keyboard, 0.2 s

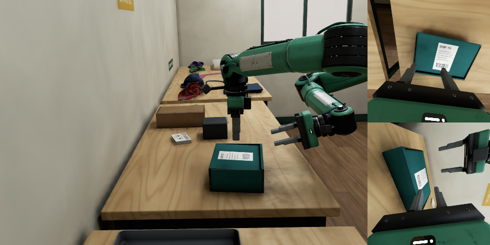R 281 374 1130, -95 26 17, -26 -97 4, 30. L 147 339 1089, 0 100 1, 18 -1 98, 66. Base. Camera 1316, -1 26 96, 100 5 0

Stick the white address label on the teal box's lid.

L> a18 r9 s38
